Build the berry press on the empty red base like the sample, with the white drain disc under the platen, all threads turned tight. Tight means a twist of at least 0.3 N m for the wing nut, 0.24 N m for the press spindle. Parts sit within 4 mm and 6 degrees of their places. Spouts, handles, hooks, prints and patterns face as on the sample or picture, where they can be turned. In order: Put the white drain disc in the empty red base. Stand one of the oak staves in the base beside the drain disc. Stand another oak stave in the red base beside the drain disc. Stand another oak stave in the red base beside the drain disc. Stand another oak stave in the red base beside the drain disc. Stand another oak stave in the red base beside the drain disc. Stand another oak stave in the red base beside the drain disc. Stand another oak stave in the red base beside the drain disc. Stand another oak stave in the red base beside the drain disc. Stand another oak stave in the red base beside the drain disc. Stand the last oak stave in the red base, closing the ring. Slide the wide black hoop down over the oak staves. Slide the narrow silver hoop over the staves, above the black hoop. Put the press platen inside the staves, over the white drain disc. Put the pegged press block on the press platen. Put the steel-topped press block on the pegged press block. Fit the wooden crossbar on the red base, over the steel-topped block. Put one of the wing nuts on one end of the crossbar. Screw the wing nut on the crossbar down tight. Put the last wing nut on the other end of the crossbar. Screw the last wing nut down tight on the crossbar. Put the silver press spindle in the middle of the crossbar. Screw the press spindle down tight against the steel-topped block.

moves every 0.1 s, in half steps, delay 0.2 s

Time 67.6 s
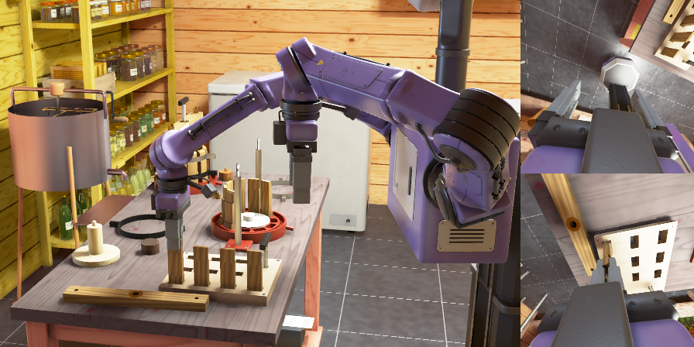C516 R454648613500600500520500598010e526559641 L517594542500600500498500600094e572551480

R608476624500550500500
R612486632501554498500
R613490635501554498500
R607490638501554498500
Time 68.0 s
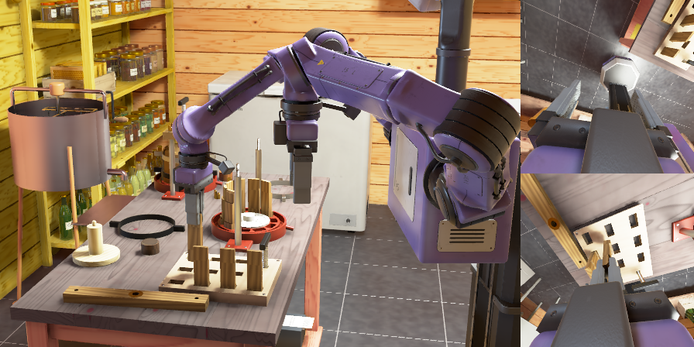C516 R466638628499600500539501592010e537542647 L518594542500600500498500600094e572551480

R601490643501554498500
R594490648501556498500
R585490654500556497500
R577490658500556497500
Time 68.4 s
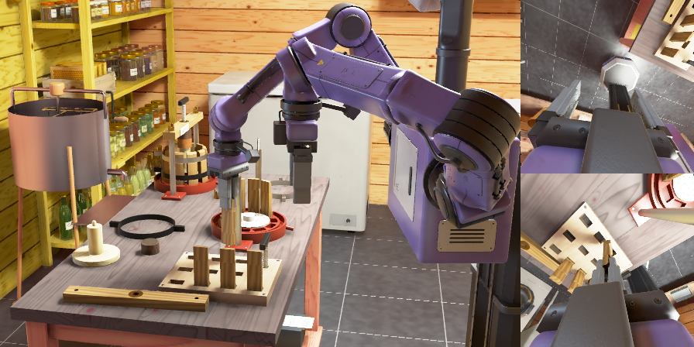C516 R483637650499600500565501576010e550530654 L517594542500600500498500600094e572551480

R569490661501554498500
R562490664501554498500
R555494666501554498500
R551502665501554498500
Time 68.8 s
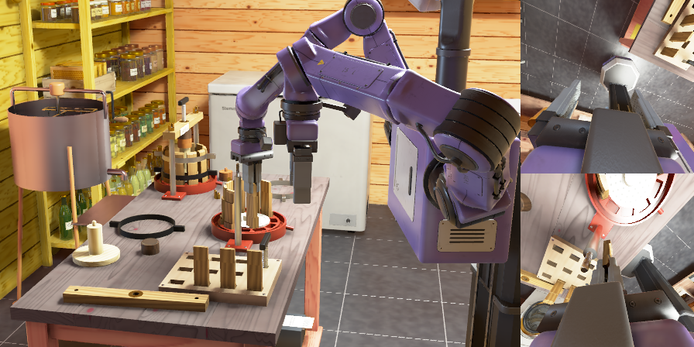C516 R496635674500600499585501553010e559526662 L518594542500600500498500600094e572551480

R546524654503550500500
R541546635503542500500
R528560594503530500500
R516558554
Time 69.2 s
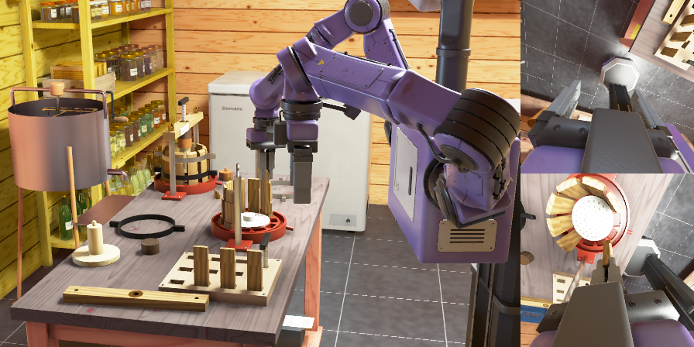C516 R505635700500600499597500526010e561526671 L518594542500600500498500600094e572551479

R505542522
hold
hold
hold
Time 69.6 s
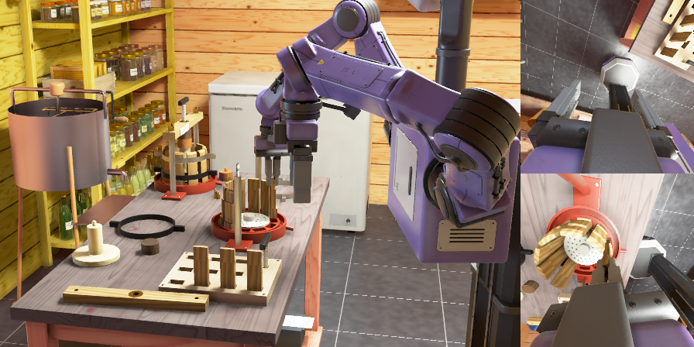C516 R508644712500600500599500513010e556529678 L517594542500600500498500600094e572551480

hold
hold
hold
hold
hold
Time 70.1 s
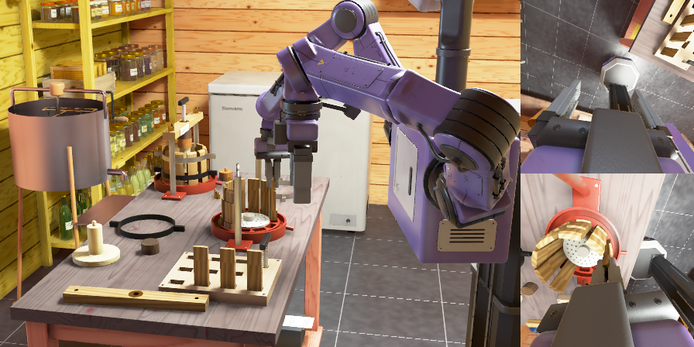C516 R509645713500600500599500513010e556530678 L518594542500600500498500600094e572551480

R502502501
R502506501496502499500
R502510501
R500514500
R500514500
R500516500
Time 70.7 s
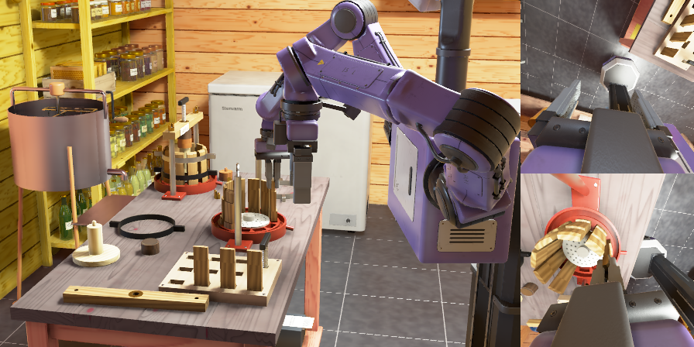C516 R509646713500600499599500512010e555530679 L518594542500600500498500600094e572551480

R500514500
R500514500
R500512500
hold
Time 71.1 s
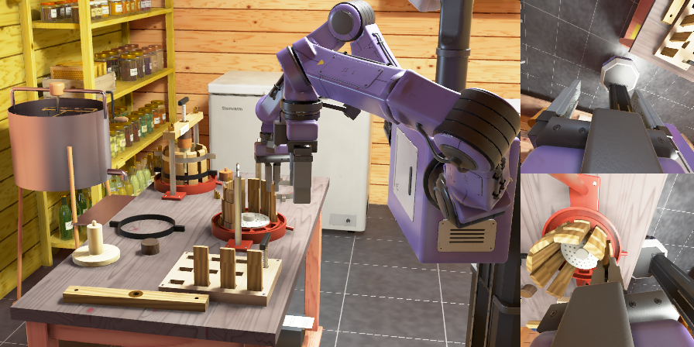C516 R509648713501600498599500512010e554531680 L518594542500600500498500600094e572551480

hold
hold
R500502500500500500517
hold
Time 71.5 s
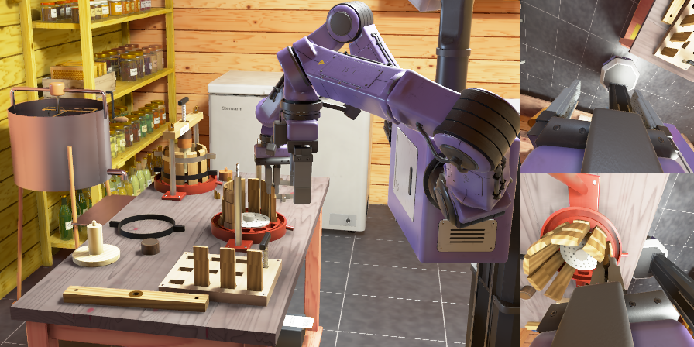C516 R509649713501600498599500512010e553532681 L518594542500600500498500600094e572551480

hold
hold
R501490498e511496506
R500472500e520488498
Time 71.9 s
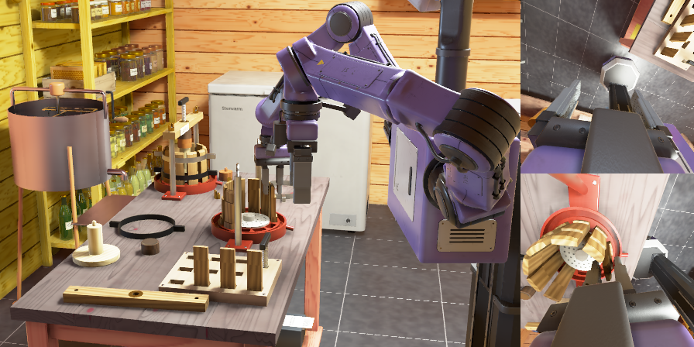C516 R509650713501600498599500512027e553532681 L517594542500600500498500600094e572551480

R499444489500496500500
R495414473500490500500
R491410437500480500500
R485426396500466500500
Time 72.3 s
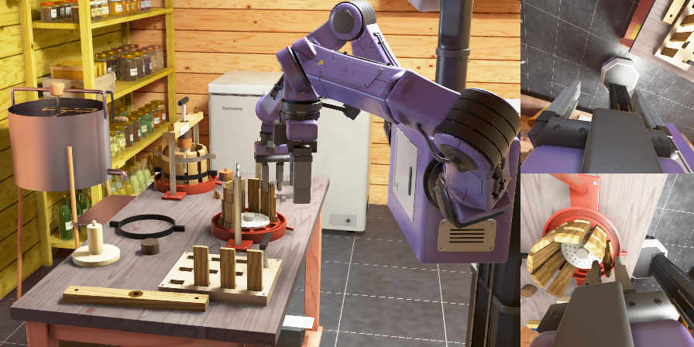C516 R509646713501600498599500512027e556530680 L517594542500600500498500600094e572551480

R480458361500456500503
R476486343500450500500
R473502338500448500500
R469510336500446500500
